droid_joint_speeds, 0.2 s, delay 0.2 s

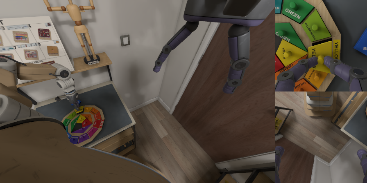R joints 150 -17 -137 55 77 99 -148, 282 24 530, 0 0 -100, 0 100 0, 126, tips 0 -74 146, 0 74 147. L joints 96 84 -129 85 -65 0 -29, 209 619 71, -12 6 -99, 51 86 -1, 7, tips 0 12 146, 0 -12 147. Torso joints 600. Base. Camera 85 44 651, 61 33 -72, 48 -88 0

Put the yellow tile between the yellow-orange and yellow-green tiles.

[0.00, 0.00, 0.00, 0.00, 0.00, 0.00, 0.00, 0.00, 0.000, 0.000, 0.000, 0.000, 0.000, 0.000, -0.01, 0.00, -0.01, -0.01, 0.02, 0.00, -0.01, 1.00, 0.000, 0.000, 0.000, 0.000, 0.000, 0.000, 0.000, 0.000, 0.000, 0.00]
